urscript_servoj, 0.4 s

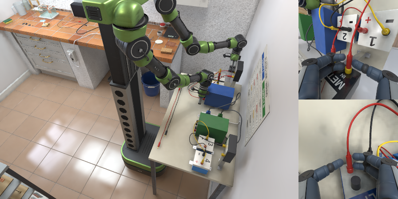R joints -52 27 47 -15 -94 -35, 408 179 34, 1 26 -97, 2 96 26, 18, tips 0 -19 129, 12 17 130, -12 16 130. L joints 27 26 70 -2 -94 -117, 569 388 174, 0 -61 -79, 0 79 -61, 13, tips 0 16 127, 12 -14 130, -12 -14 130. Torso joints 836. Base. Camera 419 -863 1180, -26 60 -76, 94 35 -4
servoj([-0.8993, 0.4696, 0.8179, -0.2625, -1.6327, -0.6178]) # right
rq_move(218) # right
set_thumb([0.000, -0.019, 0.129]) # right
set_index([0.012, 0.017, 0.130]) # right
set_middle([-0.012, 0.016, 0.130]) # right
servoj([0.4693, 0.4555, 1.2192, -0.0386, -1.6485, -2.0405]) # left
rq_move(229) # left
set_thumb([0.000, 0.016, 0.127]) # left
set_index([0.012, -0.014, 0.130]) # left
set_middle([-0.012, -0.014, 0.130]) # left
set_torso([0.836])
set_base([0.000, 0.000, 0.0000])

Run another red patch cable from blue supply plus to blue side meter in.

servoj([-0.8920, 0.4260, 0.9526, -0.2368, -1.7488, -0.6279]) # right
rq_move(226) # right
set_thumb([0.000, -0.015, 0.128]) # right
set_index([0.012, 0.014, 0.130]) # right
set_middle([-0.012, 0.015, 0.130]) # right
servoj([0.4909, 0.4308, 1.3071, -0.0570, -1.7144, -2.0284]) # left
set_index([0.012, -0.015, 0.130]) # left
set_middle([-0.012, -0.015, 0.130]) # left
set_base([0.000, 0.000, 0.0001])
